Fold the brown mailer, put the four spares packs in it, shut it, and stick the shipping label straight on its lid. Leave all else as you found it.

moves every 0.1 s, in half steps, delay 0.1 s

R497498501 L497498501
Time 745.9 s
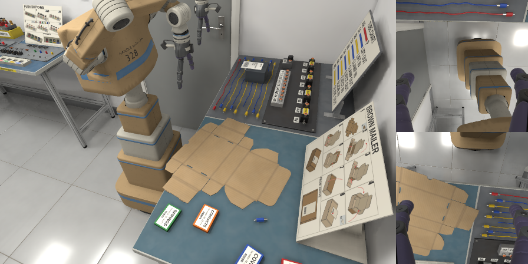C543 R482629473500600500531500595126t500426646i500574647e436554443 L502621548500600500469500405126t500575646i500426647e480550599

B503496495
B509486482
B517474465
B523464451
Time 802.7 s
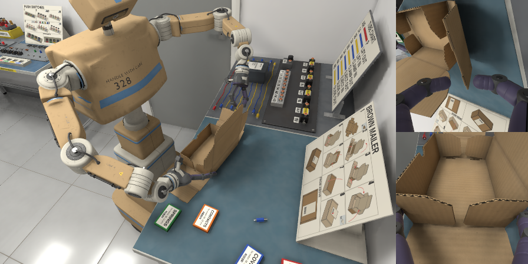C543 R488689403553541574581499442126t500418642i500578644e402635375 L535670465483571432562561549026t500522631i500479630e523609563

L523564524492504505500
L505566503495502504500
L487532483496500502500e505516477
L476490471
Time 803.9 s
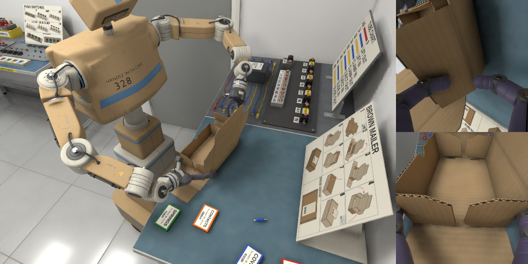C543 R488689403553541574581500442126t500417642i500579644e402635375 L526675449473561425559572537026t500522631i500479630e524618552

L470520481510496492500
L469522492520492484500
L476522497526490481500
L488522497527488479500
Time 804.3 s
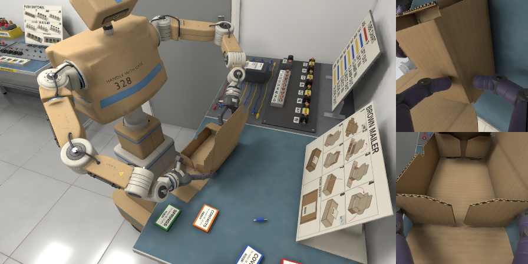C543 R488689403553541574581500442126t500417642i500579644e402635375 L519680442478566428561567542026t500521631i500479630e524619546

L495522497527490477500
L502522497524496473500e495470437
L505522496523504467500i500503501e491470435
L505520496519508467500t500500499i500503500
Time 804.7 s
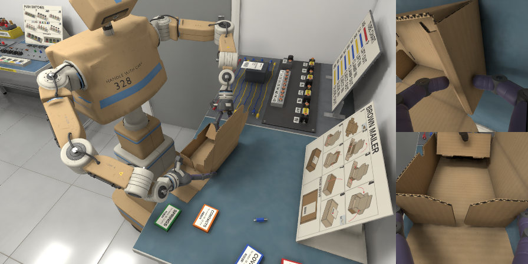C543 R488689403553541574581500442126t500418642i500579644e402635375 L518685441494581441568547557029t500522631i500477631e524614536

L506518494519510467500i500504499
L508516495518512469500i500504499
L506508499510508480500
L502502501i500504499
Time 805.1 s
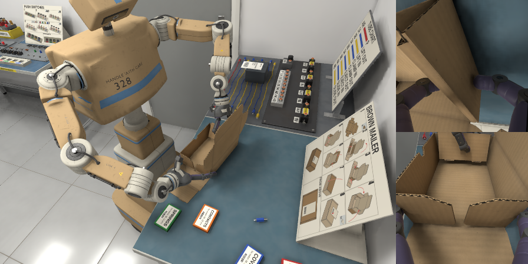C543 R488689403553541574581500442126t500418642i500579644e402635375 L520689440509587451579524556028t500522630i500477632e521610524

R498498503 Li500504499
hold
Rt500507503i500490504 L501498503501500498500i500504498
Rt500517507i500474508 L502502501504502493500i500505498
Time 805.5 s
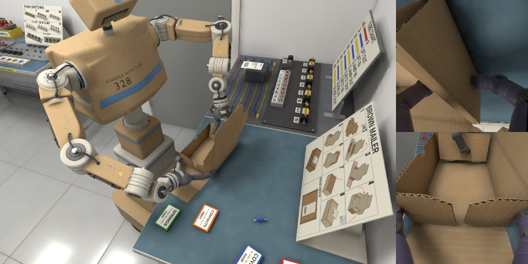C543 R487689403553541574581500442126t500418642i500578644e402635375 L520690439512588454581518555027t500522630i500478632e521610523

Rt500530508i500454508 L503504499507504488500
Rt500539509i500439505 L503506499508506484500
Rt500535507i500447503 L504506500509506482500
Rt500531507i500450504 L506508499514508478500i500502499
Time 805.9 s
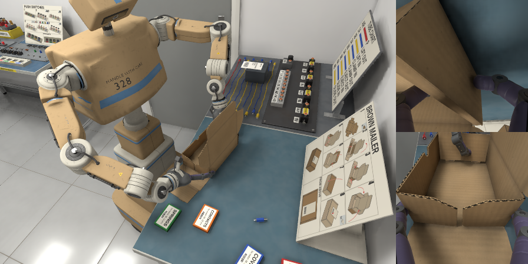C543 R487689403554541574581499442126t500424645i500570647e402635375 L521691439517589457584511554025t500522630i500480630e519609519

Rt500528506i500454504 L508510498517510473500
Rt500525506i500460505 L507506500519510470500i500501500
Rt500518505i500471505 L503502502521510471500
Rt500512504i500480505 L501500503513506482500i500501500
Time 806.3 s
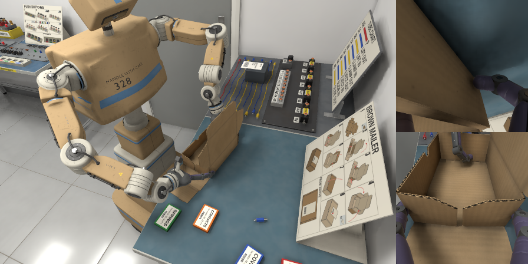C543 R487689403553541574581500442126t500424645i500570647e402635375 L523693438532588466587486547025t500522630i500480630e514608509

Rt500509503i500487504 L502500504
Rt500506502i500491503
Rt500504502i500494502 Lt500500501i500502500
Rt500503502i500496502 L498498503498500499500t500495501i500501500
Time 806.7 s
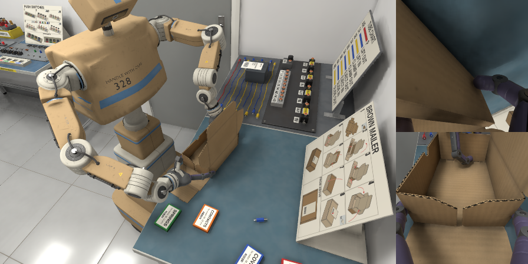C543 R487689403554541574581499441126t500423644i500572647e402635375 L524694438538588471587477544027t500522630i500479631e511607505

Rt500502501i500497501 L501498503494500491500t500495500i500501500
Rt500503501i500496502 L501500503488500485500i500500499
Rt500508503i500490503 L502500504488500485500t500500498i500505498
Rt500510504i500486504 L505500503488500485500t500498497i500509496
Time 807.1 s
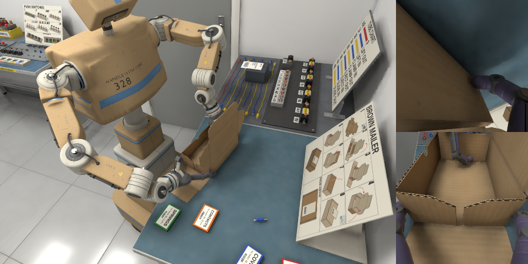C543 R487689403554541574581499441126t500421644i500574646e402635375 L524694438542585468586474544025t500519631i500478631e512608506

L505500503487500483500t500495497i500513496
Rt500508503 L504500505486500481500e498510499
Rt500506503i500489504 L504502505487500480500i500510497
Rt500505502i500491503 L504502505487500480500t500495498i500509497
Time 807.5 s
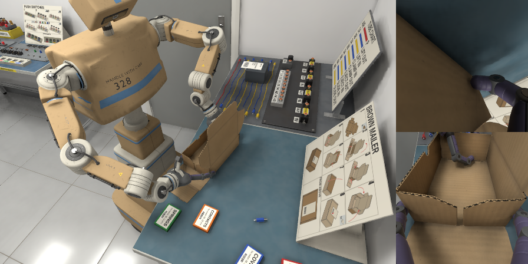C543 R488689403554541574581499441126t500423644i500572647e402635375 L525693438552575459582468547020t500518629i500481629e512610506

Rt500504502i500492503 L502504504487498480500t500495497
Rt500506502i500489504 L502506504488498478500t500494497
Ri500488504 L502510504490500479500t500495497i500509496
Rt500507502i500487504 L501516503490500482500i500510496
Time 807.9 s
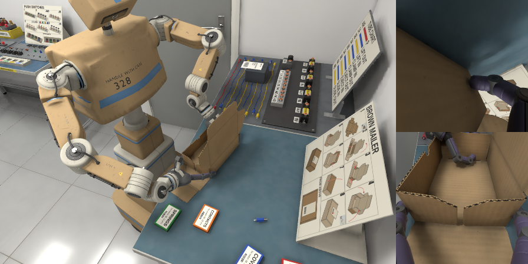C543 R487689403554541574581500441126t500423645i500573647e402635375 L526692438561564453578463551018t500516629i500482630e511613505

Ri500486504 L500518504489500484500
Ri500487504 L498520503489500484500
Rt500505502i500489504
Rt500504502i500491503
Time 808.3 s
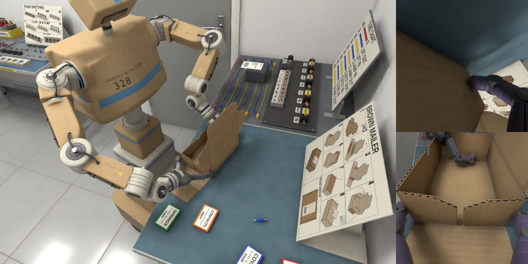C543 R488689403554541574581499441126t500423644i500573647e402635375 L526691438563561452577462551018t500516629i500482630e511613505

Rt500503502i500493503
Rt500503501
Rt500505502i500491503
Rt500509503i500485504
Rt500511504i500482505 L498520503491498485500t500494497i500512494
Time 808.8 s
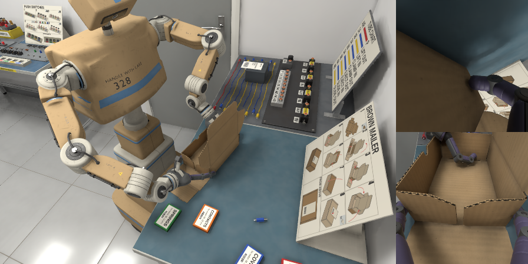C543 R487689403554541574581499441126t500421644i500574647e402635375 L526691438562562452577462551018t500516629i500482630e511613506

Rt500510504i500484505 L497518505499498494500t500489493i500520488
Rt500507503i500487504 L497512505505500503500t500485490i500526483e497498493
Rt500505502i500489504 L497510505507500507500
Rt500504501i500491503 L498508503506500506500t500483491i500522487
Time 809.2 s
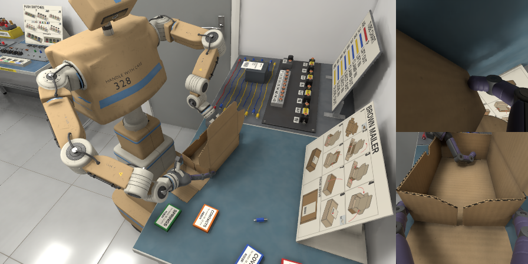C543 R488689403554541574581499441126t500423645i500572647e402635375 L526692438560565454578463551010t500515628i500488627e511612505

L497506505504502505500
L495508504503502502500
Rt500503502i500491503 L496508502503502502500t500484490i500522485
Rt500503501i500493502
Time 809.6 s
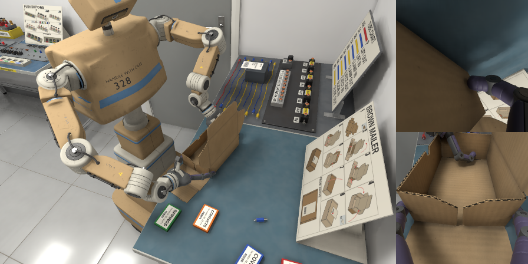C543 R488689403554541574581499441126t500423644i500573647e402635375 L526692438557570457580466550010t500514629i500487629e511611506

Rt500502501i500494502
Rt500504502i500492503
Rt500502501i500493503 L498508503501502498500t500485491i500521487
Ri500494503 L498510503497502493500t500488494i500516491
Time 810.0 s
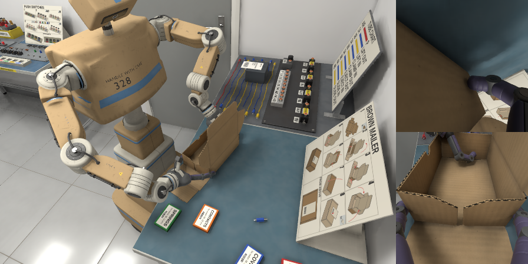C543 R487689403554541574581499441126t500423645i500573647e402635375 L526692438557570457580466550010t500514629i500487629e511611506

Rt500504501i500490503 L498510503493504489500t500491495i500513493
Rt500507502i500485504 L499510502492502486500t500492496i500510495
Rt500507503i500484505 L499510502492502486500t500493496i500508496
Rt500506502i500487504 L499512502491502485500t500494497i500508497
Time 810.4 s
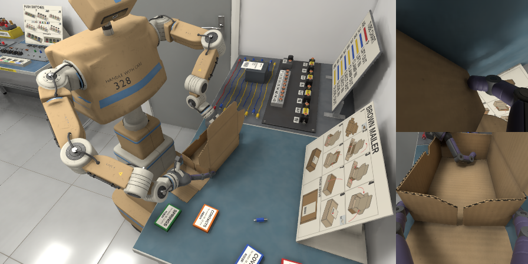C543 R487689403554541574581499441126t500423644i500572647e402635375 L526692438562564454577463551011t500514629i500487628e511613505

Rt500504502i500491503 L499514502489502484500i500507497
Ri500492503 L498516503489502484500t500496498
Rt500503502 L498520503489500484500i500506497
Rt500504502i500492503
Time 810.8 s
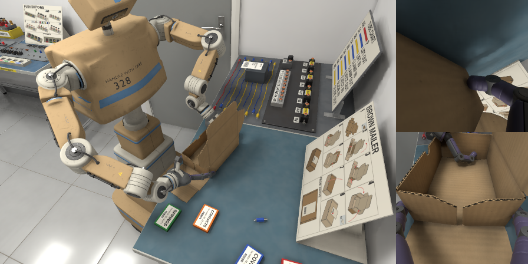C543 R487689403554541574581499441126t500422644i500573647e402635375 L526692438563561452576461552011t500514629i500487629e511614505

Rt500506502i500490503
L501498503500500500500t500495498i500508497
hold
R498496503
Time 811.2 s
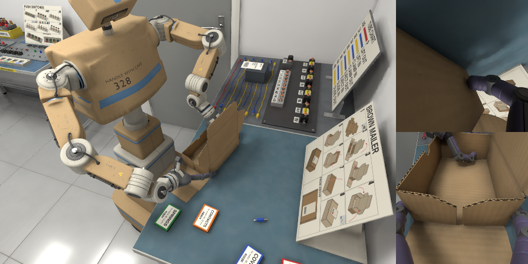C543 R488689403554541574581499441126t500422644i500572647e402635375 L526691438560566455578463551010t500513629i500487630e512613506

hold
hold
Rt500504502i500493503 L495504504495500492500t500497498i500504498
R498498503500500500500i500494502 L493510503t500500499i500501500
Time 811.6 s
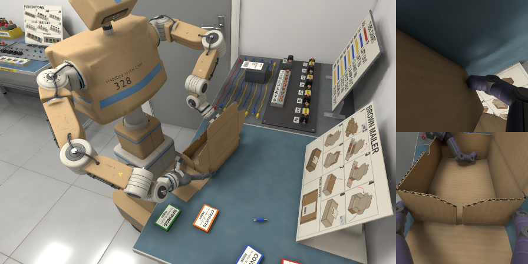C543 R488689403554541574581499441126t500422644i500572647e402635375 L526692438562562453577462552010t500513630i500487630e511613506

Rt500503501 L493508503501496506500t500502500i500498500
Rt500506502i500490503 L491502504503490521500t500505500i500495500
Rt500508503i500489504 L489484502500484526500
Rt500509504i500488503 L488466504499480528500i500497500
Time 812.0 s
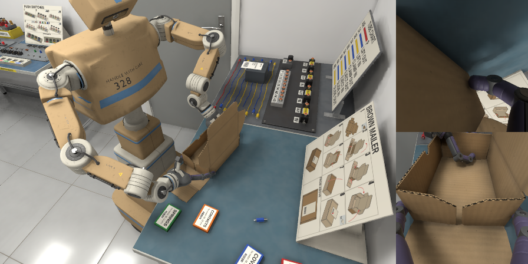C543 R488689403554541574581499441126t500422644i500572647e402635375 L525692438557570458578469555017t500517630i500484630e512614506

Ri500489502 L492456509499478528500t500502500
Rt500508503 L496452510501476529500e503462502
Ri500490502 L494454510501476529500i500499501e497448498
Rt500506502i500492502 L489454510501474529500e494446494
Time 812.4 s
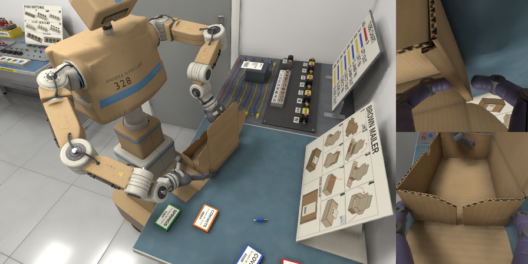C543 R488689403554541574581500441126t500422644i500571646e402635375 L524684440547581466572486567021t500519630i500482630e513608507

Rt500505502i500493502 L486462510502474527500e492454495
R498496503t500504502i500494502 L489470510502476523500e490460494
Ri500495502 L494482506500484514500
Rt500504502i500496502 L498492503
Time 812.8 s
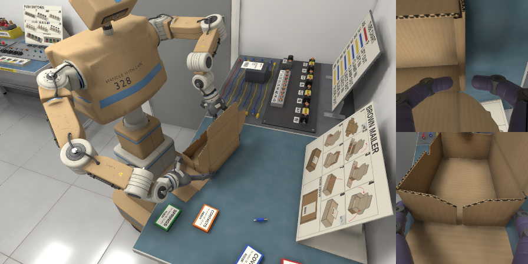C543 R487689403554541574581500441126t500422644i500572646e402635375 L521677442538589474561497579022t500520630i500481631e511597506

hold
Rt500503501i500496501
hold
Rt500504502i500494502
Ri500495502 L500498504
hold
Rt500503501i500496501
L501498503
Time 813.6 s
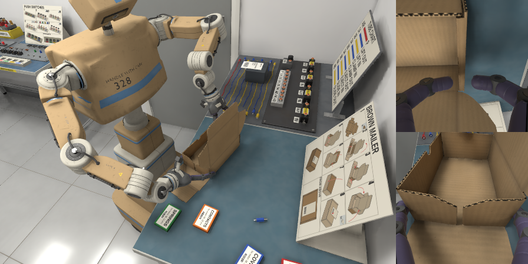C543 R487689403554541574581500441126t500422645i500573646e402635375 L521677442537589475560498580022t500520630i500481631e511597507

hold
hold
Lt500495500i500505500
Ri500497501
Lt500495500i500505500
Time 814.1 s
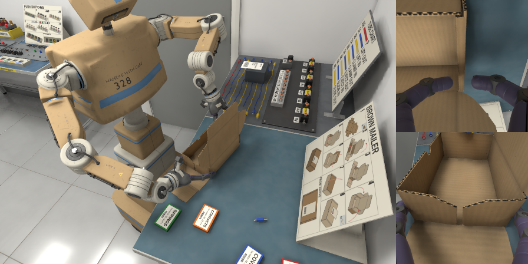C543 R488689403554541574581500441126t500422644i500572646e402635375 L521677442537589475560498580020t500518630i500482631e511597507

Li500505500
Lt500498501i500505500
Lt500497500i500505500
Lt500496500i500505500
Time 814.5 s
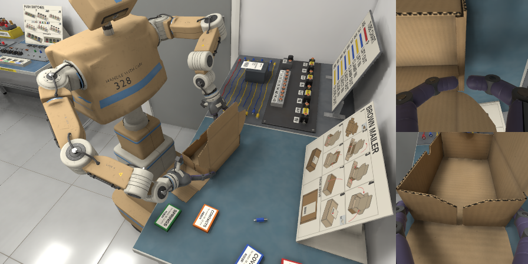C543 R487689403554541574581500441126t500422644i500573646e402635375 L521677442537589475560498580008t500513630i500489631e511597507

Lt500496500i500505500
Lt500496500i500505500
Lt500496500
L497502505502500504500t500496500
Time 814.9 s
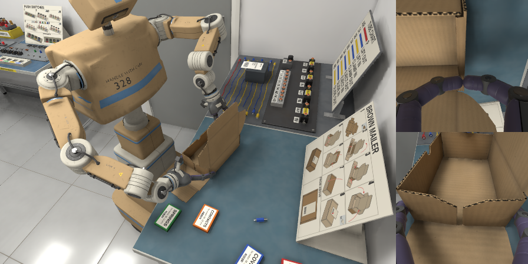C543 R487689403554541574581500441126t500422644i500573646e402635375 L521677442537589475560498580000t500509630i500494631e511597507

L496512507509498513500t500498498i500505497e492496490
L497518505508496514500e490496486
L498516503503498507500
L498518506t500495497i500508496
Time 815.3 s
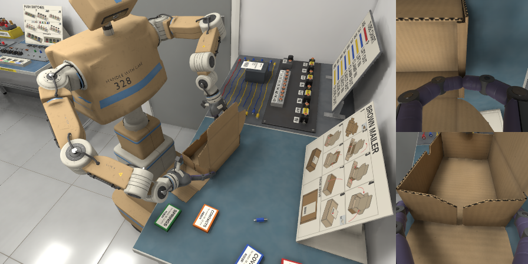C543 R487689403554541574581500441126t500422644i500573646e402635375 L521680442531593479559499581000t500508630i500495630e510596505

L498520506t500488494i500517490
L498520506t500483489i500524482
Li500525482
hold
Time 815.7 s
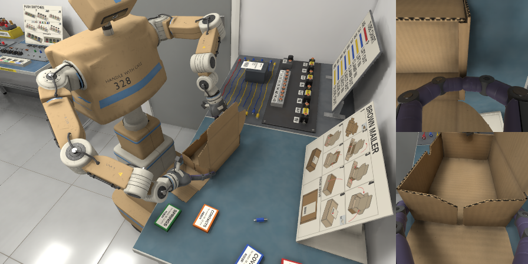C543 R487689403554541574581500441126t500423645i500573646e402635375 L521680442531593479559499581000t500507627i500496628e510596505

Li500525483
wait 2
R498492506t500501501i500498501 L489486498497502505500
R498488506500502500500t500501500i500500501 L478462486493506512500
R497488505t500498499i500502500 L471460475485508516500t500484489i500525481
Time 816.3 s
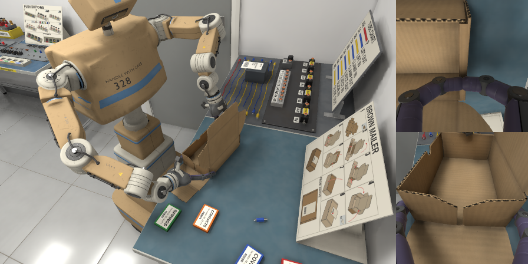C543 R487689403554541574581500441126t500422645i500573646e402635375 L521680442530593479559499581000t500506627i500496628e510596506

R489490498t500496497i500504499 L464478470482508522500
R472486473t500490494i500511494 L467490467479510525500
R457478449t500487491i500516490 L469500466478510524500
R451468438493496496500t500491493i500513491 L471528472480508520500
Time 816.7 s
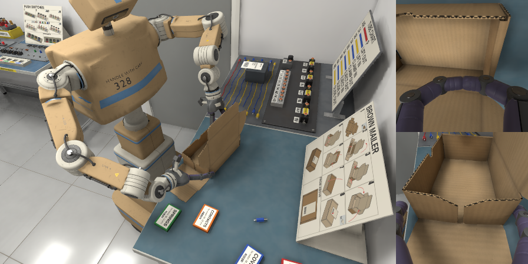C543 R485687401554541573580500441126t500417641i500578644e398634373 L513675434513593466563519576000t500507629i500497630e513596510

R454462445485492493500t500496497i500507495 L476560478485506516500
R469462464479490492500 L486582489492504509500t500487491i500520485e501560498
R480462480476488489500 L494588498t500491494i500515490e495556492
R486462489474488488500t500501500 L498562503t500496496i500509494
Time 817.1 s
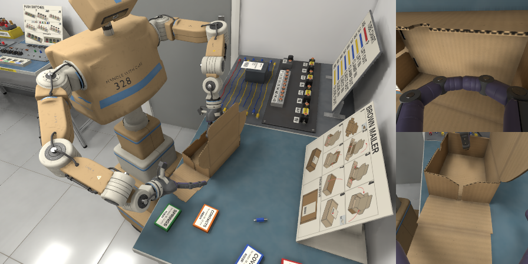C543 R477681389554544572582492443126t500408635i500590636e393626368 L508683428501590456563534570000t500507629i500497630e515607511

R485464490474488488500 L500532504t500500499i500502498
R485464490473488487500 L500518504t500502499i500499499
R486466489473488490500 L500516504t500502500i500499500
R489466488473488490500 L500516504
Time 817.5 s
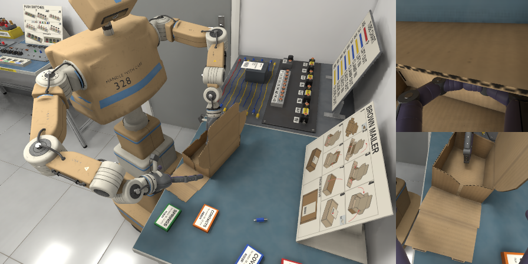C543 R473673385552554566585472456126t500409635i500591636e387620365 L508695428501589455563534570000t500508628i500495629e515612510

R490466489476488489500 L500516504
R494478494485492493500
hold
hold
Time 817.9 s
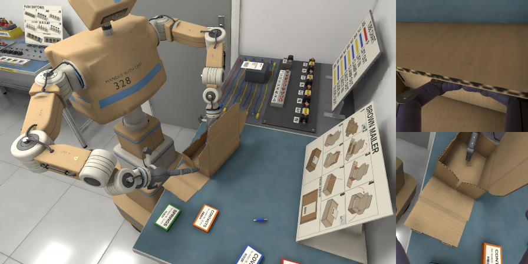C543 R471667382551561561586460468126t500409635i500591636e384614363 L508695428501590456563533570000t500508627i500494629e514612510

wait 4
R500496504
hold
hold
hold
Rt500501501i500499501
Rt500504504i500495503
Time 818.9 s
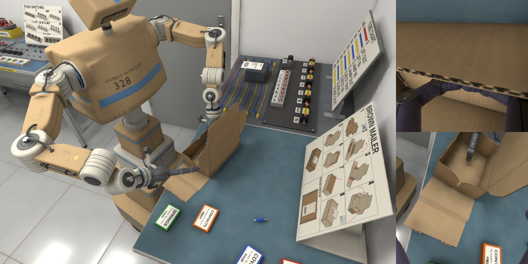C543 R471667382551561561586460468126t500409635i500591636e385614363 L508695428502590456563533570000t500507627i500494629e514612509

Rt500510507i500489507
Rt500514509i500486509
Rt500512507i500488508
hold
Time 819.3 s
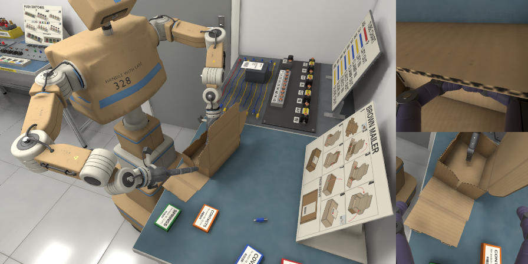C543 R471667382551561561586460468126t500421644i500580643e385614363 L508695428502590456563533570000t500507627i500494629e514612509

Ri500496502
hold
hold
R500502500488492497500t500512500i500488500
R498506499477482495500
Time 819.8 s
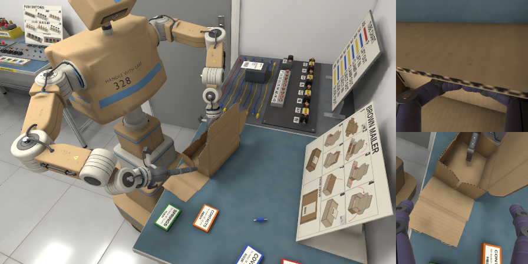C543 R471667382551561561586460468126t500426646i500574647e385614363 L508695428502590456563533570000t500507627i500494629e514612509

R498506499473478497500t500510499i500489499
R497506498473478497500t500507499i500490499
R498506496473480495500t500506500i500489500
R498506496474480496500t500506500i500488500
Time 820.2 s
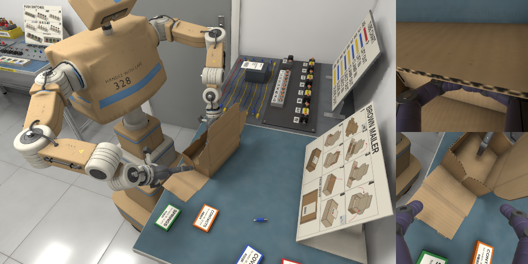C543 R471669381545570556588453489102t500440646i500559647e389610364 L508695428501590456563533570000t500507627i500494629e514612509

R498506499473480497500t500506500i500488498
R498506499472478496500t500507500i500488494
R497506498473478495500t500508500i500487488e508480505
R497506498474480496500t500508499i500487486
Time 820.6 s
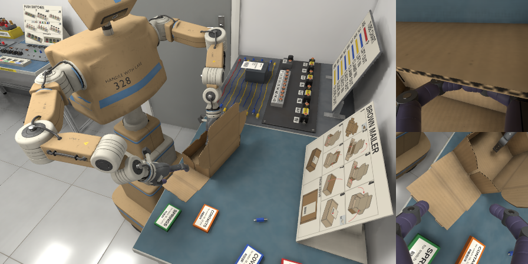C543 R470672379539579548586450512078t500448646i500543644e391607365 L508695428502590456563533570000t500507627i500494629e514612509

R498508499474480496500t500508496i500489490
R498508499473480497500t500508492i500490495
R496506500473480497500t500509489i500491499
R496506500474478496500t500512488i500495500
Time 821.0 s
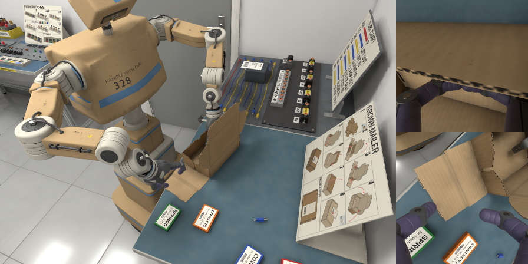C543 R470674378535586537581452535052t500459642i500528631e392603365 L508695428502590456563533570000t500507627i500494629e514612509

R497506498474480496500t500510492i500496500
R498506499474480496500t500507496
R498508499473480495500t500505499
R497508498473480495500t500505500
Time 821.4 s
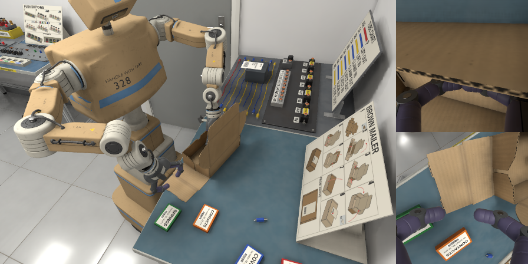C543 R469676377533591526572458555033t500472630i500522631e392601365 L508695428502590456563533570000t500507627i500494629e514612509

R497506498474480496500t500505500
R497506498473478497500t500506499i500496498
R498508499473480497500t500502500i500500501e503486502
R497506501476482497500t500501499i500495498e503490502
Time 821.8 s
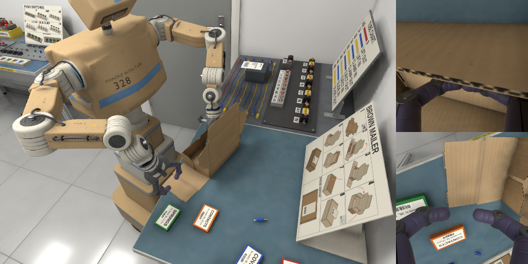C543 R468678376533593512560469574025t500478630i500520630e392600365 L508695428502590456563533570000t500507627i500494629e514612509

R497502501485488498500t500499501i500502501
hold
Ri500503501
hold
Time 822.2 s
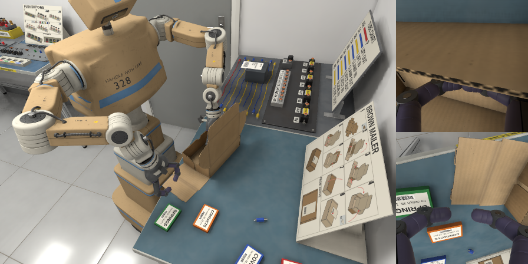C543 R468680375534594505552477582024t500479630i500520630e392599366 L508695428502590456563533570000t500507626i500494629e514612509

R500502504
R497524512497508501500
R494546520495512504500
R498560518494510506500
